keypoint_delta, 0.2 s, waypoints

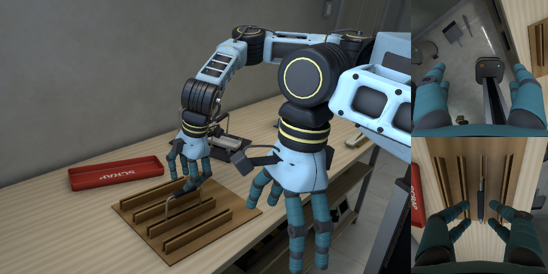R -12 448 716, -9 99 10, 66 13 -74, 32, tips 18 -24 131, 19 24 131, -19 24 131, -19 -24 131. L 134 311 385, 0 100 0, -30 0 95, 112, tips 19 66 131, 19 -66 131, -19 -66 131, -19 66 131. Base. Camera 585, 3 42 91, 100 -8 0

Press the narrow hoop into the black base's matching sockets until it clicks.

R499500501498499503504500496t500500500i500500500m500500500r500499500 L500500500 B500500500
